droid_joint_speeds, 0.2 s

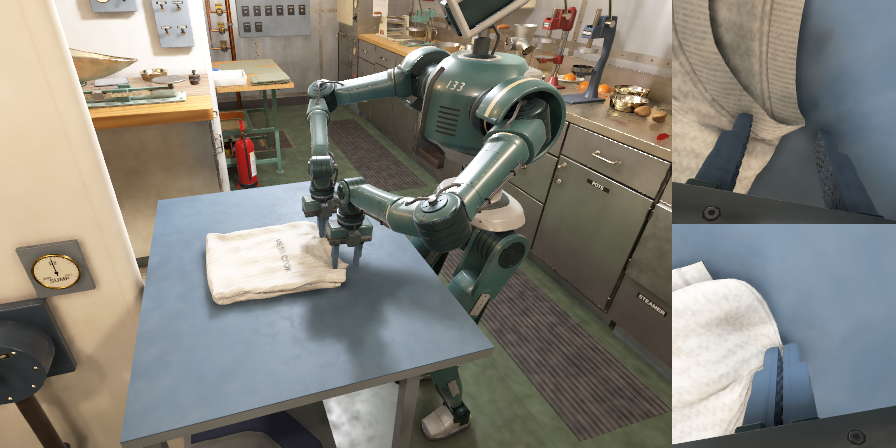R joints 79 25 -109 98 -104 68 -12, 406 -75 835, -1 0 -100, -100 0 1, 2. L joints 68 32 -97 108 -119 77 172, 388 89 842, 8 -1 -100, -100 -2 -8, 48. Torso joints 446. Base. Camera 652 917 1490, -24 -82 -52, -96 28 0

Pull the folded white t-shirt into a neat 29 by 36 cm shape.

[0.00, 0.00, 0.00, 0.00, 0.01, 0.00, 0.00, 0.99, -0.06, 0.02, 0.01, 0.04, -0.10, 0.00, 0.03, 0.56, -0.003, 0.000, 0.000, 0.00]
